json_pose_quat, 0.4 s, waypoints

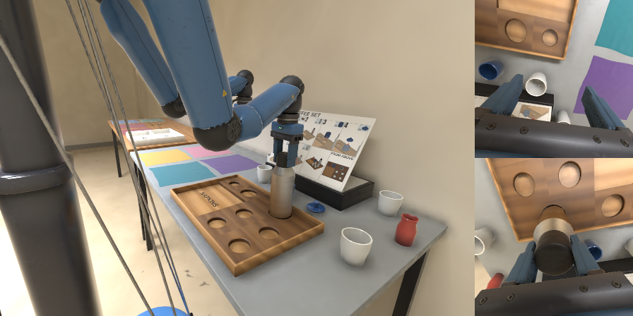R 495 -84 1012, 0 0 -100, 0 100 0, 51. L 552 234 1047, 0 0 -100, 0 100 0, 94. Base. Camera -14 -579 1233, 53 80 -30, 84 -55 2
{"right": {"position": [0.495, -0.084, 1.012], "rotation": [0.001, 0.000, -1.000, 0.000], "gripper": 0.051}, "left": {"position": [0.552, 0.234, 1.047], "rotation": [0.000, 0.000, -1.000, 0.000], "gripper": 0.094}, "base": [0.000, 0.000, 0.000]}

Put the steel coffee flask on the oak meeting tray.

{"right": {"position": [0.494, -0.084, 1.002], "gripper": 0.041}}
